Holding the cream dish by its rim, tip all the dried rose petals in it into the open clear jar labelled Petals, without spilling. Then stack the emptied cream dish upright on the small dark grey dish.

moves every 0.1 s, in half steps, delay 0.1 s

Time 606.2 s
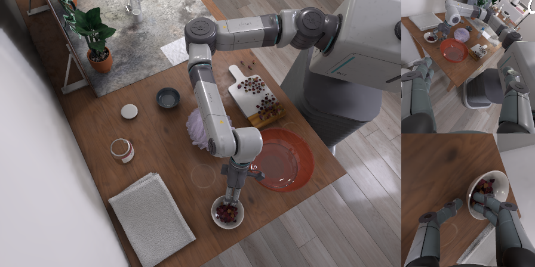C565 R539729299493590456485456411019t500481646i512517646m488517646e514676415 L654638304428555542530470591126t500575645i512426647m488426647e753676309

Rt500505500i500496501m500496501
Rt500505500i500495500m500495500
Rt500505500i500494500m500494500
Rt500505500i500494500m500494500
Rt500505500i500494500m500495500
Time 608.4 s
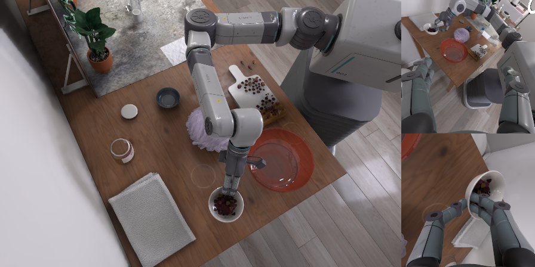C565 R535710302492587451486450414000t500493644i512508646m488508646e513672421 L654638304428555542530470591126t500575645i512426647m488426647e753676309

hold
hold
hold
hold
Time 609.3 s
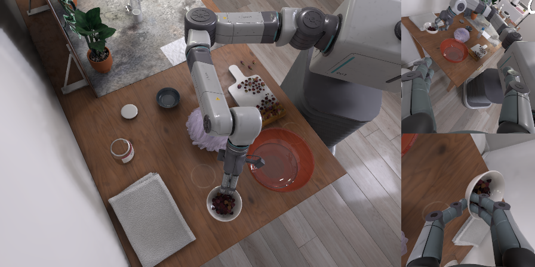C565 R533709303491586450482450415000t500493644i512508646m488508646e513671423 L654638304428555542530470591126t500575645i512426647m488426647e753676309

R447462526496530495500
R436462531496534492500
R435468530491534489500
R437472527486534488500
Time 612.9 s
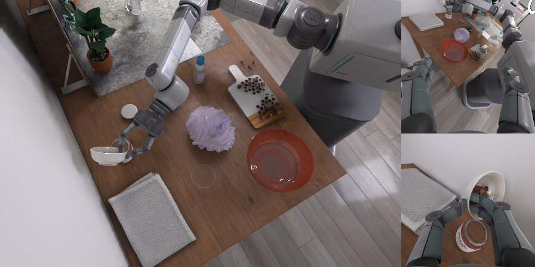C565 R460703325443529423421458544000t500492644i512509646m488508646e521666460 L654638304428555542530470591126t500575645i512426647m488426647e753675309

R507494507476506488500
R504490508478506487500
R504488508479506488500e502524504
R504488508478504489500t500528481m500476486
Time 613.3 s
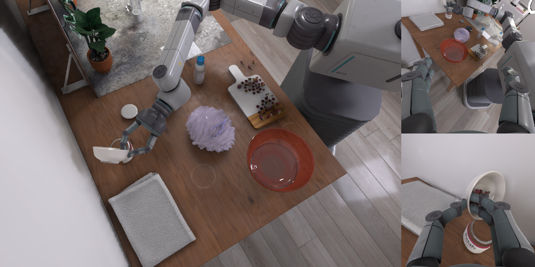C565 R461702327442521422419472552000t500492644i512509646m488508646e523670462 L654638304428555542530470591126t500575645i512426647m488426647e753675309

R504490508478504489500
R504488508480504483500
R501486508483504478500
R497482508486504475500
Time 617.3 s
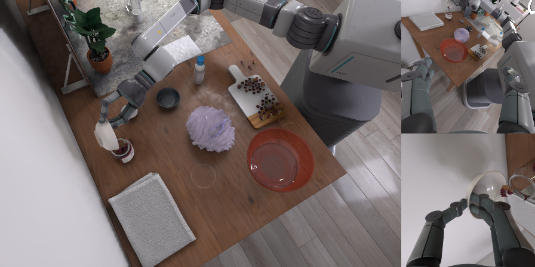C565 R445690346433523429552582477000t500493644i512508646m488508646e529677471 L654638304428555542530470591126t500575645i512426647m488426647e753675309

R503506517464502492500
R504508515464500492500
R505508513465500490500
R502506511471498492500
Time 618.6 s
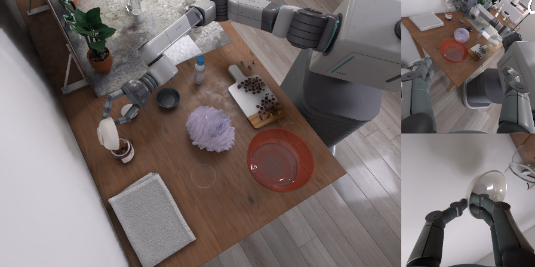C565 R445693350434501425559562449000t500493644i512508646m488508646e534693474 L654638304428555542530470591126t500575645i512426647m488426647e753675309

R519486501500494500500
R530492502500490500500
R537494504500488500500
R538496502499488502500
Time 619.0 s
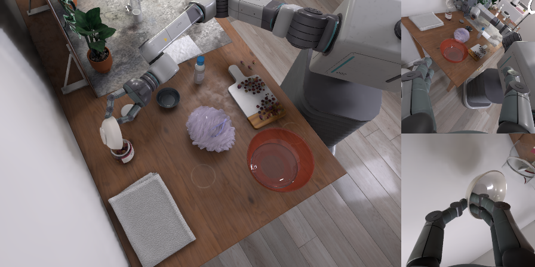C565 R450692350439502421562562453000t500493644i512508646m488508646e535687477 L654638304428555542530470591126t500575645i512426647m488426647e753675309

R536496501499488502500
R536496501500490500500
R529498501500492500500
R518502503498494499500
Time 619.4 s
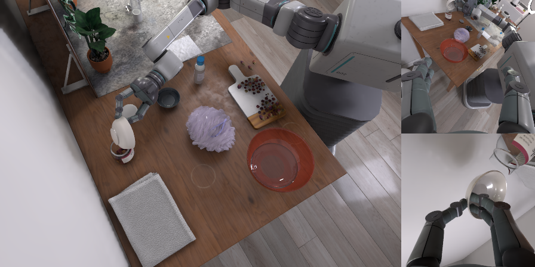C565 R457692349444502417565562457000t500493644i512508646m488508646e536681480 L654638304428555542530470591126t500575645i512426647m488426647e753675309

R508506503
R502506501
R497502500
R493500500
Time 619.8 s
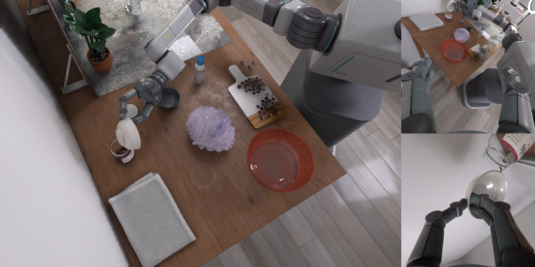C565 R457694349445502416566562458000t500493644i512508646m488508646e536680480 L654638304428555542530470591126t500575645i512426647m488426647e753675309

R493496500
R491496499
R491496499
R488496499
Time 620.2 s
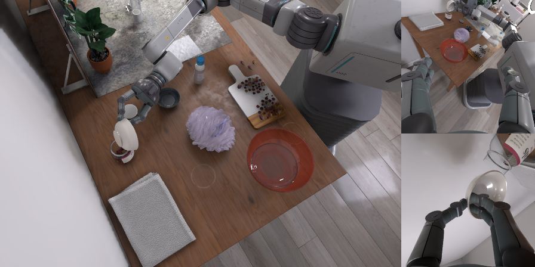C565 R455694349445502416566562458000t500493644i512508646m488508646e535679479 L654638304428555542530470591126t500575645i512426647m488426647e753675309

R490490500
R491486499
R494484498
R497486500
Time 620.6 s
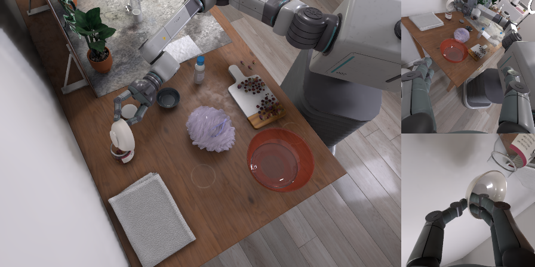C565 R453693348445502416567562458000t500493644i512508646m488508646e533676477 L654638304428555542530470591126t500575645i512426647m488426647e753675309

R500488503
R500492503
hold
hold
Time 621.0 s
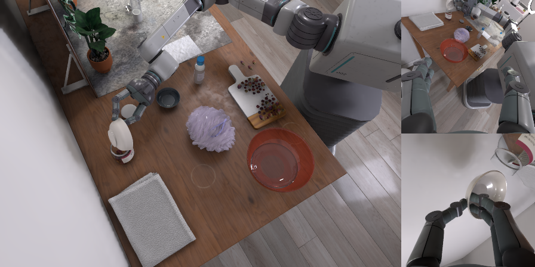C565 R452692348445502416566562458000t500493644i512508646m488508646e533676477 L654638304428555542530470591126t500575645i512426647m488426647e753675309

R503490502503502502500
R504484501509502501500
R504476501517504500500
R507470500524506500500
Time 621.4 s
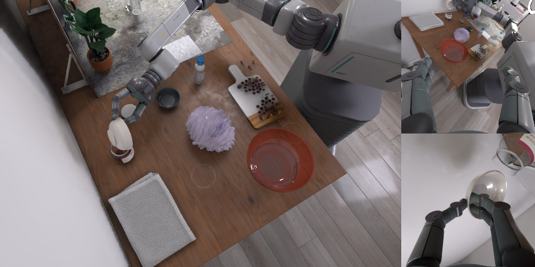C565 R452690348444507417566564461000t500493644i512508646m488508646e533671477 L654638304428555542530470591126t500575645i512426647m488426647e753675309

R510466503533506501500
R515464503538506502500e499408484
R517466504545506502500e501412481
R520466507553506501500
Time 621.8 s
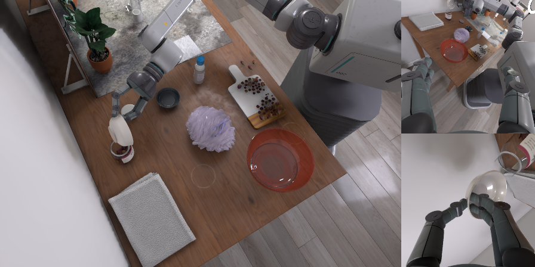C565 R454685349440527425563574476000t500493644i512508646m488508646e533653475 L654638304428555542530470591126t500575645i512426647m488426647e753676309

R523468509558504502500
R525474510562500502500e491456467
R523480509562496502500
R523486506562494502500
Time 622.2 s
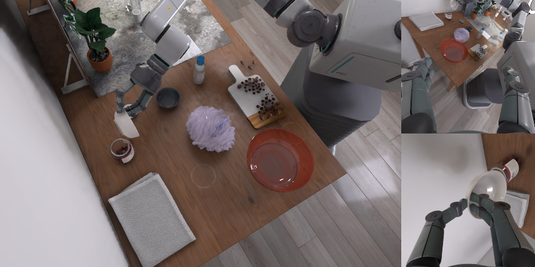C565 R459681351439556443562578510000t500493644i512508646m488508646e533643470 L654638304428555542530470591126t500575645i512426647m488426647e753676309

R523492506559492503500
R521496508560490501500
R523500509560488501500
R525504510560484501500
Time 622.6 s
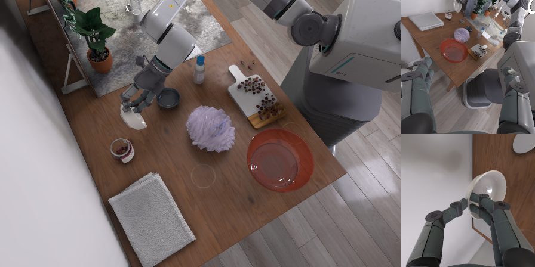C565 R463682352442574467559566546000t500493644i512508646m488508646e528640461 L654638304428555542530470591126t500575645i512426647m488426647e753676309

R525510510559480500500e469510444
R526512511557478499500
R527516514556476500500
R530518516554474499500
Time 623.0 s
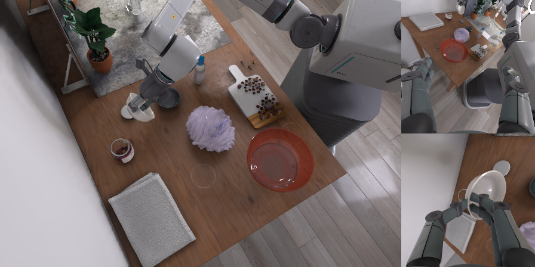C565 R468685355445583492550540577000t500493644i512509646m488508646e523640451 L654638304428555542530470591126t500575645i512426647m488426647e753675309

R532520518553470498500
R533522519552468495500
R533522523551466494500
R538524527551464494500
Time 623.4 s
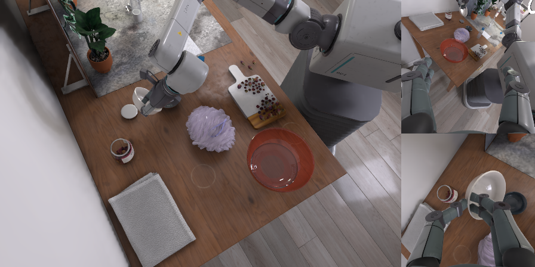C565 R474691358447584511531507595000t500493644i512509646m488508646e522638445 L654638304428555542530470591126t500575645i512426647m488426647e753676309

R537524531549460493500
R538522532546460491500
R538524537544458490500
R538522539540456489500
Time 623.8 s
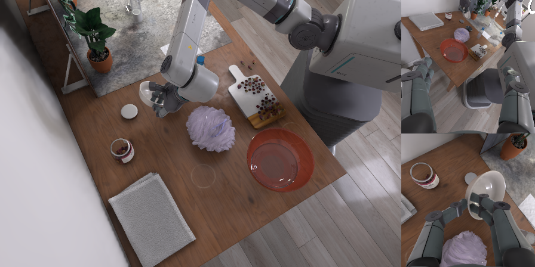C565 R481696365447582524502473596000t500493644i512509646m488508646e524633444 L654638304428555542530470591126t500575645i512426647m488426647e753675309

R539520542538454488500
R540518543536454487500
R539518545535452485500
R540518548533450481500
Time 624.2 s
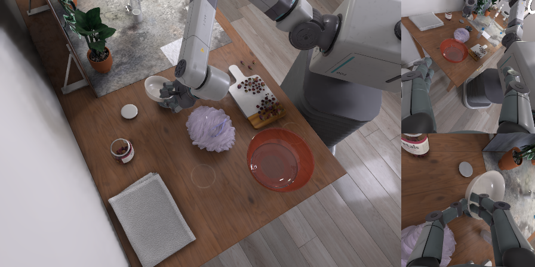C565 R489701374446580527467451581000t500493644i512509646m488508646e528629449 L654638304428555542530470591126t500575645i512426647m488426647e753675309

R536516550529450479500e519492538
R533514550527452480500e520498541
R528512544523456482500
R522512535517464483500
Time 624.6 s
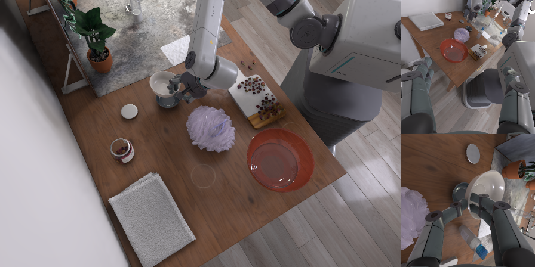C565 R496706383449582524436445553000t500493644i512509646m488508646e534626458 L654638304428555542530470591126t500575645i512426647m488426647e753676309

R517508524512472486500
R511504515509482491500
R506500509503490495500
R502498504501496498500
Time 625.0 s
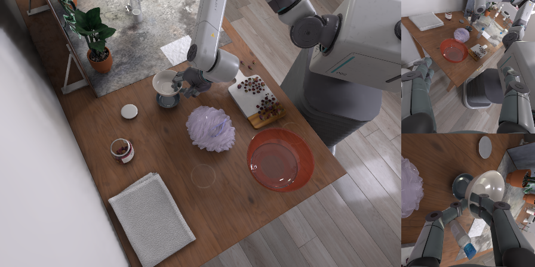C565 R498708387452585522425447539000t500493644i512509646m488508646e537625462 L654638304428555542530470591126t500575645i512426647m488426647e753676309

hold
hold
R502508501
R500522503502498501500
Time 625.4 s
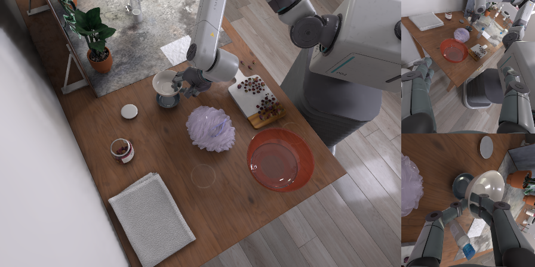C565 R498708386451585522425447539000t500493644i512509646m488508646e537625462 L654638304428555542530470591126t500575645i512426647m488426647e753675309

R500540503503496500500
R502550501504494498500
R503550502
R503542502
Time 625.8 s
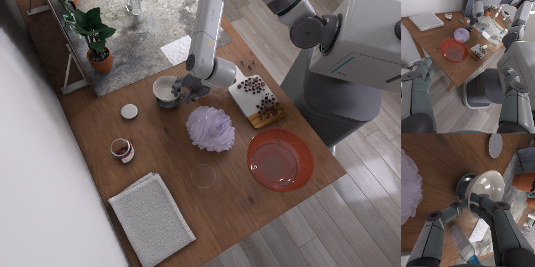C565 R497718387452585522423447536000t500493644i512509646m488508646e533627458 L654638304428555542530470591126t500575645i512426647m488426647e753676309

R503530502500498500500
R502522501
R502514501
R502508501
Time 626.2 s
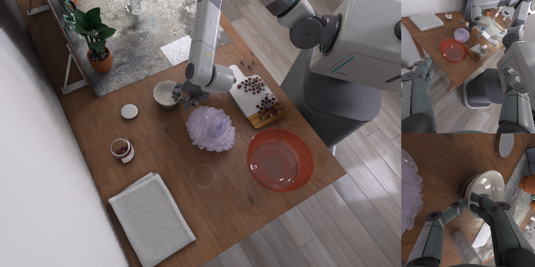C565 R498725387452585522423447535000t500493644i512509646m488508646e531629457 L654638304428555542530470591126t500575645i512426647m488426647e753675309

Rt500528482i500475487m500474485
hold
R503496502
hold
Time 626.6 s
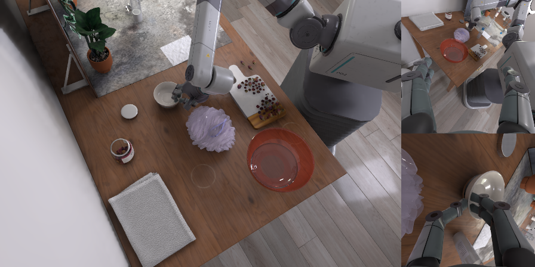C565 R498725387452585522423447535000t500493644i512509647m488508646e531629456 L654638304428555542530470591126t500575645i512426647m488426647e753676309

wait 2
R502496501t500515492i500487494m500486494
Rt500499500i500499500m500499500
Ri500501500m500501500
Rt500499500i500501500m500501500
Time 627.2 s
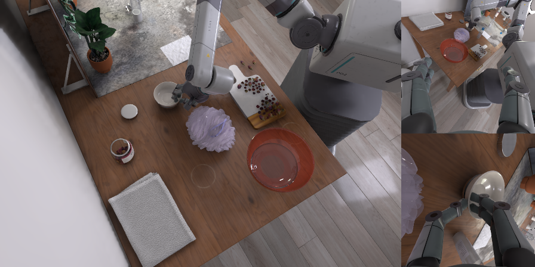C565 R498725387452585522423447535001t500491644i512510647m488509647e531629456 L654638304428555542530470591126t500575645i512426647m488426647e753676309

Rt500499499i500502499m500502499
Rt500498499i500502499m500502499
Rt500492500i500508499m500508499
Rt500491501i500507500m500507500
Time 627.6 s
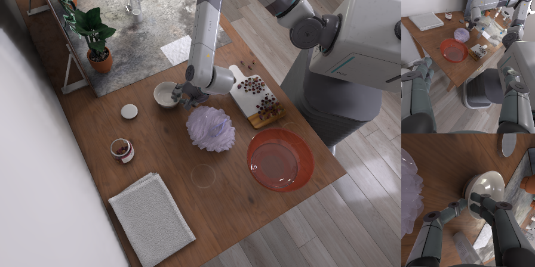C565 R498725387452585522423447535006t500489644i512512646m488511646e531629456 L654638304428555542530470591126t500575645i512426647m488426647e753676309

Rt500494501i500505500
hold
R503492502t500494501i500506500m500506500
R507484500t500488501i500511501m500512501
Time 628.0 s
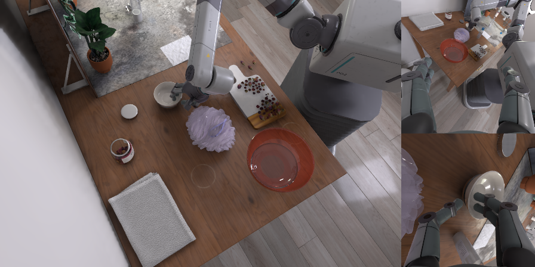C565 R498725387452585522423447535021t500480645i512519646m488519646e531629456 L654638304428555542530470591126t500575645i512426647m488426647e753676309

R515466496t500484500i500516500m500516500
R524446490t500484500i500515500m500516500e504500505
R536430487t500490500e504498505
R545422481
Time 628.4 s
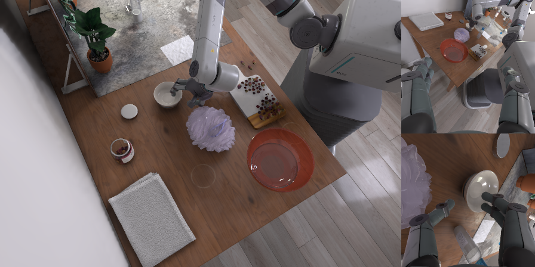C565 R502716385452585522423447535056t500463645i512536647m488536647e533628458 L654638304428555542530470591126t500575645i512426647m488426647e753676309

R554422479
R555432478
R549444479
R538462485
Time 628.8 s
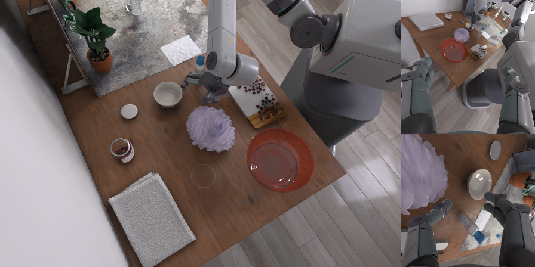C565 R514701379451585522423447535059t500461645i512537646m488538646e533626458 L654638304428555542530470591126t500575645i512426647m488426647e753675309

R522478493
R510488500
R503494502
hold
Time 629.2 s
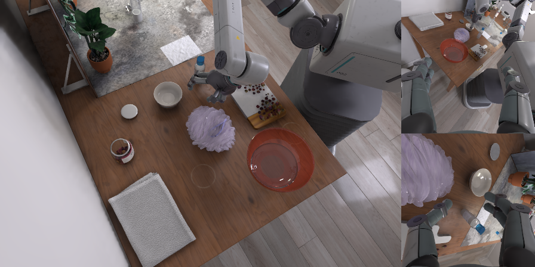C565 R515699379451585522423447535059t500461645i512537646m488538646e533626457 L654638304428555542530470591126t500575645i512426647m488426647e753675309

hold
hold
hold
hold
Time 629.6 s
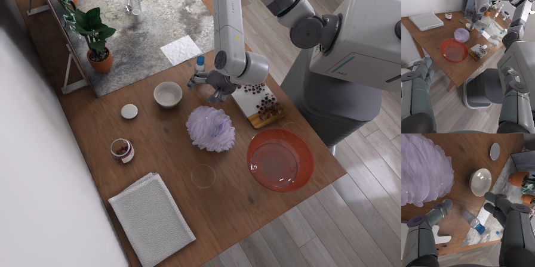C565 R515699379451585522423447535059t500461645i512537646m488538646e533626457 L654638304428555542530470591126t500575645i512426647m488426647e753675309

hold
hold
